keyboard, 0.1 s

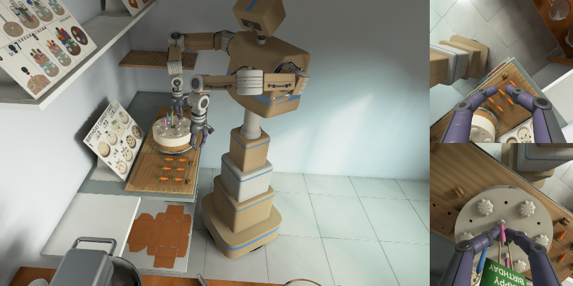R -190 881 1357, 0 100 0, 45 0 -89, 5, tips 0 -10 147, 0 12 147. L -53 772 947, 0 100 0, -66 0 -75, 12, tips 0 15 146, 0 -14 147. Base. Camera 1893, 2 62 78, 100 -3 0

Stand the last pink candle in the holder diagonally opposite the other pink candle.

R> z6 thumb 0 -2 0 index 0 2 0 L> x1
